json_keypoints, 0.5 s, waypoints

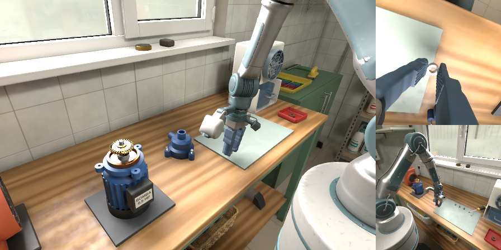R 439 107 47, -4 12 -99, -39 91 12, 22. Base. Camera -127 487 539, 81 -31 -50, -35 -94 3
{"arm": {"points": [443.6, 92.9, 166.4, 447.2, 87.8, 44.8, 431.0, 125.9, 49.8]}, "base": [0.0, 0.0, 0.000]}

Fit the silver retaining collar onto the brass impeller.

{"arm": {"points": [425.2, 171.0, 303.1, 423.1, 176.9, 182.8, 415.3, 195.1, 185.5]}, "base": [0.1, -0.1, 0.000]}
